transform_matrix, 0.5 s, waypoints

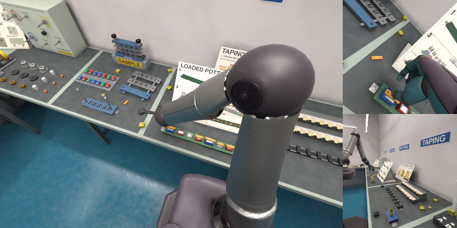R 368 325 93, -3 -1 -100, 99 17 -3, 12, tips 15 28 125, 16 66 126, 6 44 74, -9 40 66, -22 39 59. Base. Head 20 57. Camera 7 179 741, 52 18 -84, 34 -94 0
matrix: -0.167 0.986 -0.027 0.368 0.986 0.167 -0.005 0.325 -0.001 -0.027 -1.000 0.093; gripper: 0.012; thumb: 0.015 0.028 0.125; index: 0.016 0.066 0.126; middle: 0.006 0.044 0.074; ring: -0.009 0.040 0.066; little: -0.022 0.039 0.059
base: 0.000 0.000 0.000
head: 0.345 0.990

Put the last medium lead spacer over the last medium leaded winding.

matrix: -0.745 0.667 -0.007 0.422 0.667 0.745 -0.011 0.393 -0.002 -0.012 -1.000 0.087; gripper: 0.013; thumb: 0.015 0.027 0.125; index: 0.015 0.066 0.126; little: -0.021 0.039 0.059
head: 0.343 0.990
